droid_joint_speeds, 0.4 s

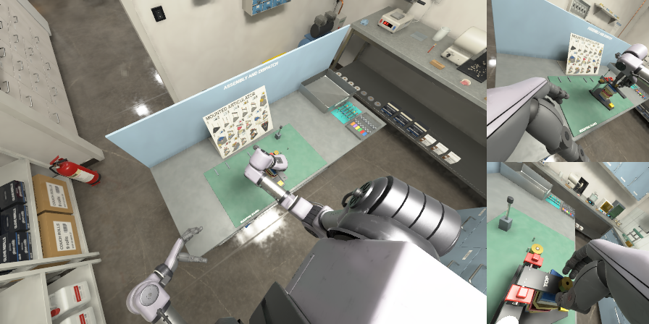R joints -7 5 97 -30 -108 115, 295 -408 163, -2 -3 -100, -49 -87 4, 33, tips 15 23 124, 23 70 125, 5 71 125, -11 40 65, -27 38 59. L joints -14 6 120 60 -90 8, 298 93 244, -50 -67 -55, -86 47 21, 96, tips 15 12 123, 26 -105 124, 5 -106 125, -16 -106 122, -40 -102 103. Torso joints 752. Base. Head -48 66. Camera 200 -44 962, 27 -30 -91, -74 -67 0

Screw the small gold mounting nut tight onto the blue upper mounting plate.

[-0.46, -0.01, 0.38, -0.20, 0.89, -1.05, 0.66, 0.000, 0.000, 0.000, 0.000, 0.000, 0.000, 0.000, 0.000, 0.000, 0.001, 0.000, 0.004, 0.000, 0.000, 0.000, 0.00, 0.00, 0.00, 0.00, 0.00, 0.00, 0.00, 0.000, 0.000, 0.000, 0.000, 0.000, 0.000, 0.000, 0.000, 0.000, 0.000, 0.000, 0.000, 0.000, 0.000, 0.000, 0.000, 0.000, 0.000, 0.000, 0.00, 0.00]
